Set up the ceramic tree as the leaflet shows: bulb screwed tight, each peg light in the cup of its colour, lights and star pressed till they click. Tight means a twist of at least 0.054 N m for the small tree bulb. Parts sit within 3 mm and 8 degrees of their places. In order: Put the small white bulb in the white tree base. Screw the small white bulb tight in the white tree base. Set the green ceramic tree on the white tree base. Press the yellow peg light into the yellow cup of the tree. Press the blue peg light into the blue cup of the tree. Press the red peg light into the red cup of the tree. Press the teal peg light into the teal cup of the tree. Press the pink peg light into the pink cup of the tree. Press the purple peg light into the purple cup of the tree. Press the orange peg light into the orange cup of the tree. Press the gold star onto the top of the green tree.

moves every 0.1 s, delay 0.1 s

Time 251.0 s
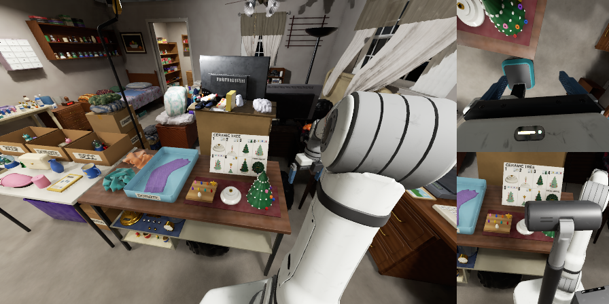C535 R579617366500600501599499514110e542523288

hold
R500502500
R500509500e500509500
R500517500e500518500
R500524500e500523500
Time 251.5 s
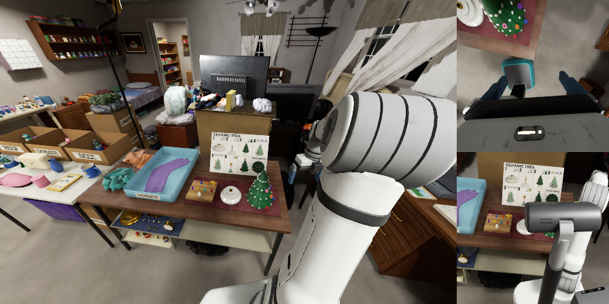C535 R579617366500600501599500514110e542521289

R500527500e501522501
R500525500e501521501
R500520500e500520500
R500518500e500520499
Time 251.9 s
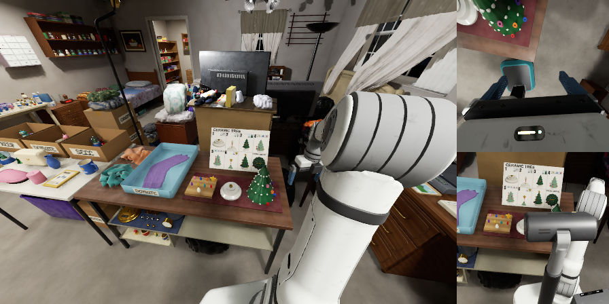C535 R579619366500600501599500514110e542522289

R500518500e499520499
R500514500e499520497
hold
hold
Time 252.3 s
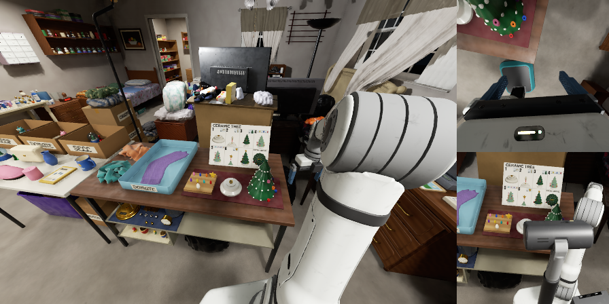C535 R579617366500600501599499514110e542522289

hold
hold
hold
R487503504500501500460
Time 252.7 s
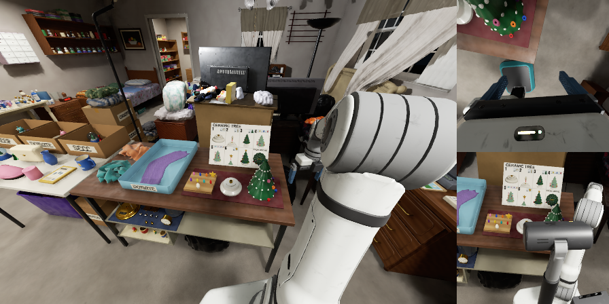C535 R579617366500600501599499514110e542523288

R472507509500502500460
R458509513500503500460
R452511515500504500460
R448512516500504500460
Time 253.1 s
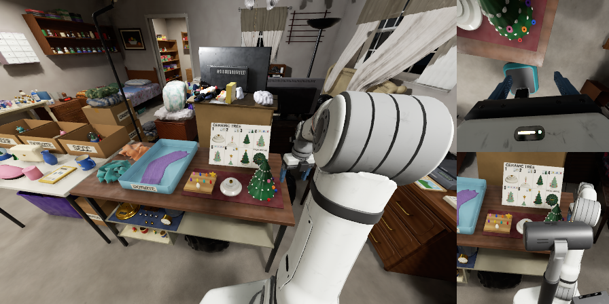C535 R566620370501600501599499510084e539523289

R447512517500504500460
R447512518500504500465
R447512517500504501500
R447512517500504501500
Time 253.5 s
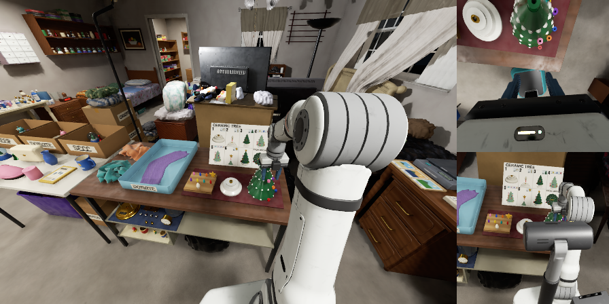C535 R544625377501600500600499504048e535524294

R447512517500504501500
R447513518500503500500
R447513518500503500500
R447513517501504501500
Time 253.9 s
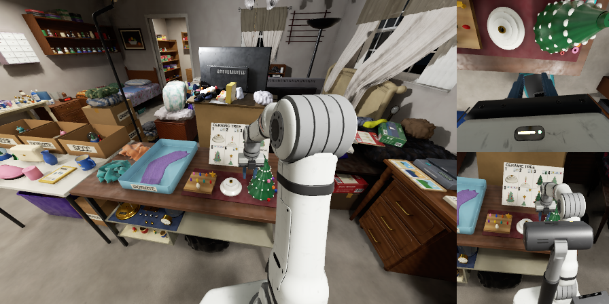C535 R521630384501600500600499499036e529526303

R447512517501504501500
R447512518500504501500
R447512518500504501500
R447513517500504500500
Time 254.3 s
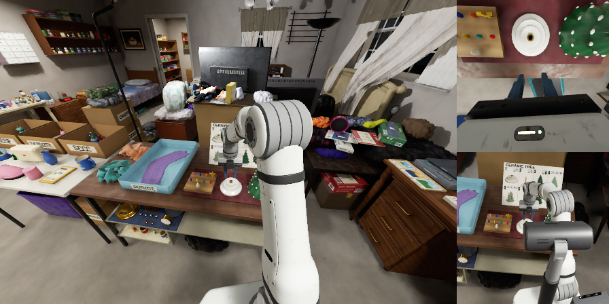C535 R499635392500600500600500493036e520531312

R447513517500504500500
R447515517500504501500
R449517517501504501500
R452523516501503501500
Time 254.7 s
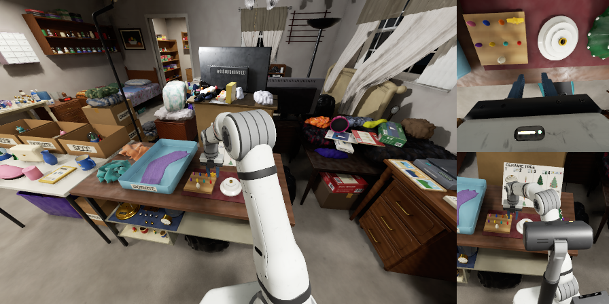C535 R476641399500600499599500487036e509539322

R455529514500502501500
R464532512500502500500
R474530509
R484522505
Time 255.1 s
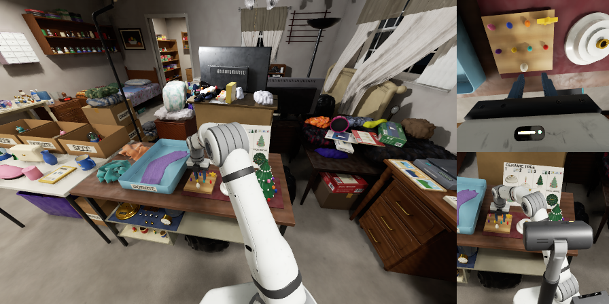C535 R459653404501600499599499484036e498551331

R491515503
R496507501
hold
hold
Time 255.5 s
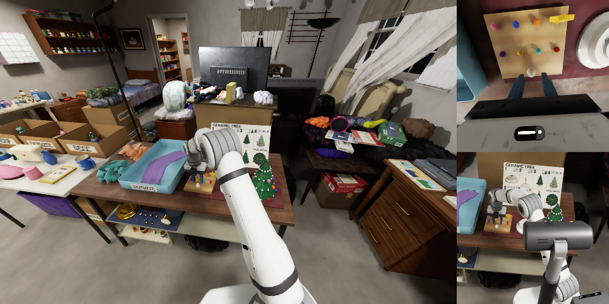C535 R455659405500600500599499484036e494556334

hold
hold
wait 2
R499508500
R497517500
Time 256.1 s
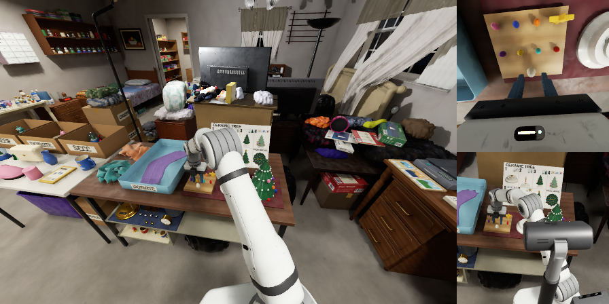C535 R455659406500600500599500484036e494556334

R497520500
R498518500
R500515500
R500513500
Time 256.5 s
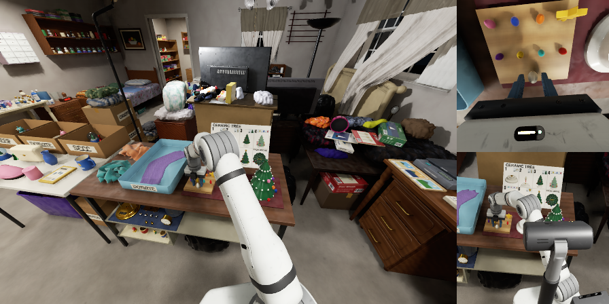C535 R454667406500600500599500484036e492559337

R500507500
hold
hold
R500500500500500501483
hold
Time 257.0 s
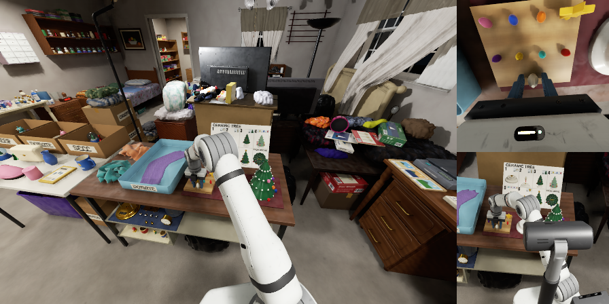C535 R454670406500600500599500484036e492561338

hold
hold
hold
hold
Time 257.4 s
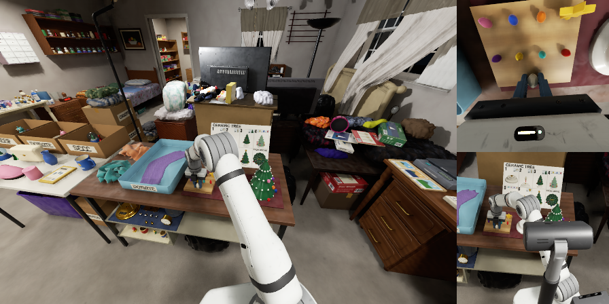C535 R454670406499600500599500484022e492561338

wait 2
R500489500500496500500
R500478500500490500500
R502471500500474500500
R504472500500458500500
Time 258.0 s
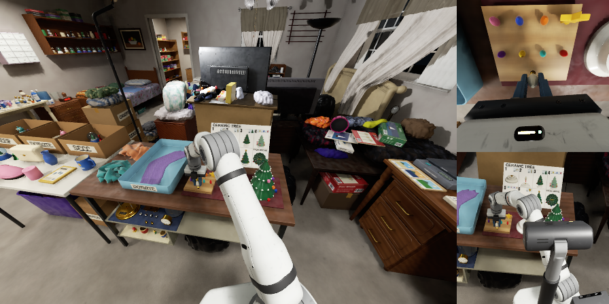C535 R454664406500600500600500495022e493559336

R509474501500449500500
R513476501500446500500
R518481501499445500500
R522485502499444500500
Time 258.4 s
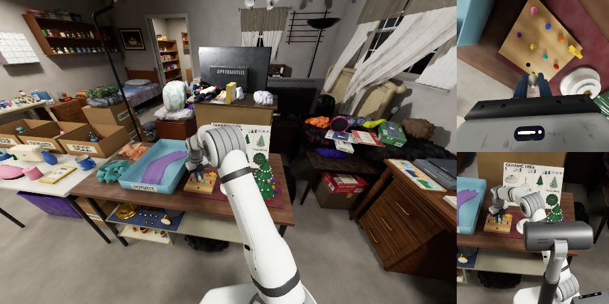C535 R459653406500600500577500564021e496553333

R527491502499444500500
R531495502500444501500
R534498502500444501500
R536499503500444500500
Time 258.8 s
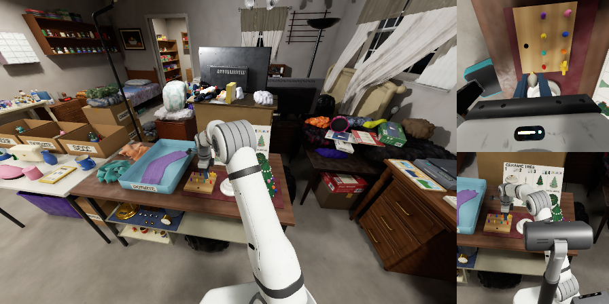C535 R471650407499600500505500600021e502549332

R536499503500444500500
R536500503500444500500
R536500503500444500500
R536500503500445500500
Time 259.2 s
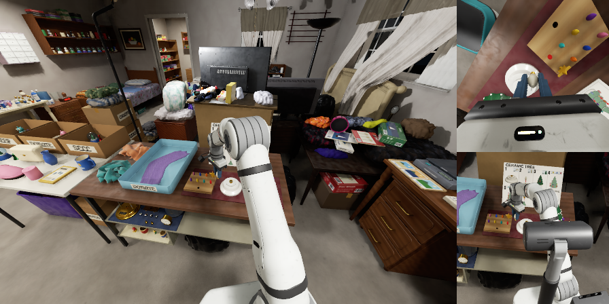C535 R486650408500600500431500572021e510546331

R534502502500450500500
R531505502500458500500
R523506502499471500500
R515506501500484500500
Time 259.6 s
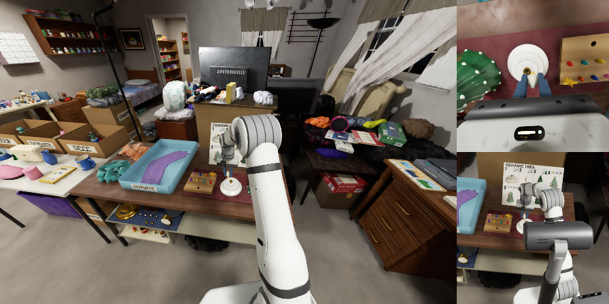C535 R500651409500600500401500513021e516545332

R507504501500494500500
R503501500500498500500
hold
R500500500
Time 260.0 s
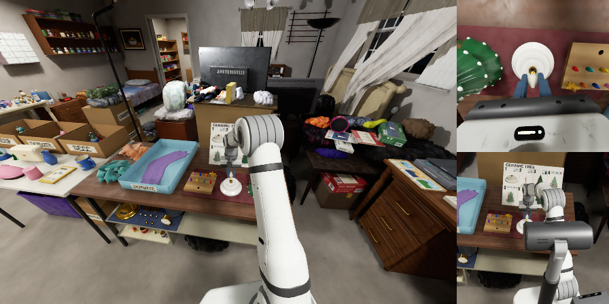C535 R503653410500600500400500503021e518546333

hold
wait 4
R500503500
R500506501
R500507501
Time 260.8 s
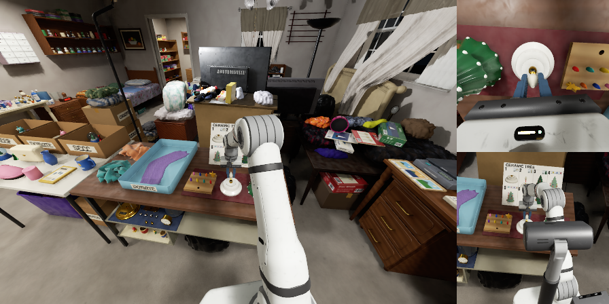C535 R503654410500600500400500503021e518546333

R500505500
R500504499
R500505499
R500505500
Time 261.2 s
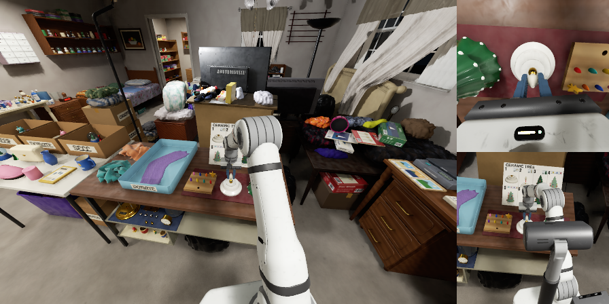C535 R503656410500600500400500503021e518547334

R500505500
hold
hold
R500502500500523500500
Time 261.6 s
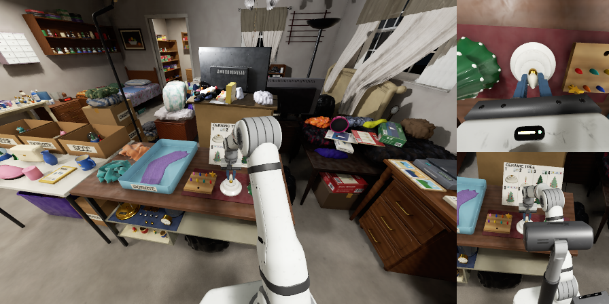C535 R503657410500600500400500503021e517547335

R500502500500546500500
R500502500500556499500
R500502501500557499500
R500502501501557499500
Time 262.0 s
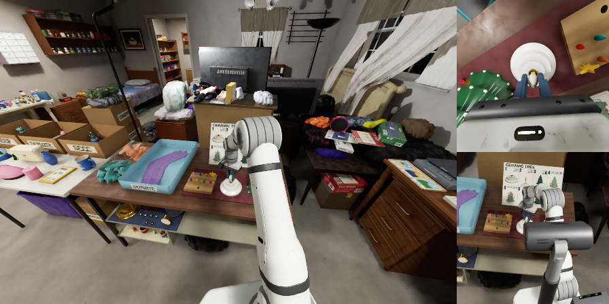C535 R503657410500600500421500561021e518547335

R500501501501558499500
R500501501500558500500
R500501501500557500500
R500501501500557499500
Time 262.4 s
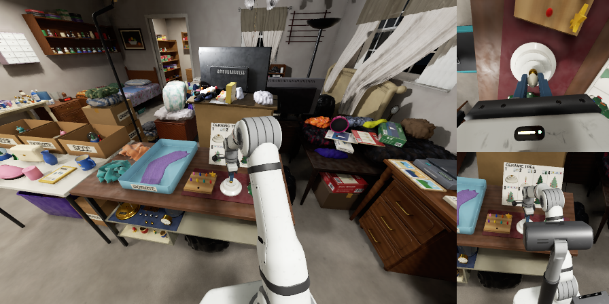C535 R503657410500600500492500600021e518547335

R500501500500558499500
R500501500501558499500
R500501500501557499500
R500501500500557500500
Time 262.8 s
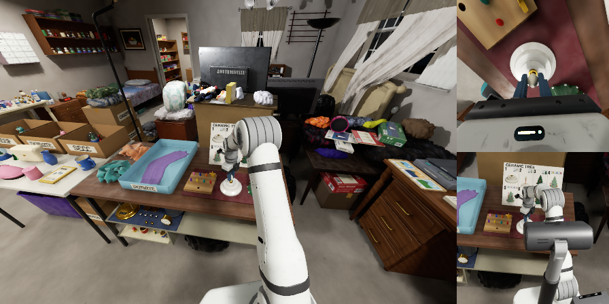C535 R503657410500600500569500572021e517547335

R500501500500557500500
R500501500500557500500
R500500500500556499500
R500500500500556499500
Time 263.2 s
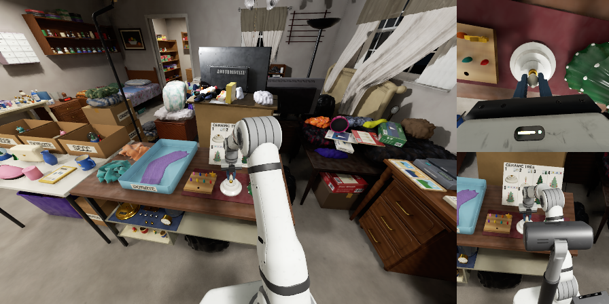C535 R503657410500600500600500498021e518547335

R499500500500557500500
R499500500500557500500
R499500500500557499500
R499500500501557499500
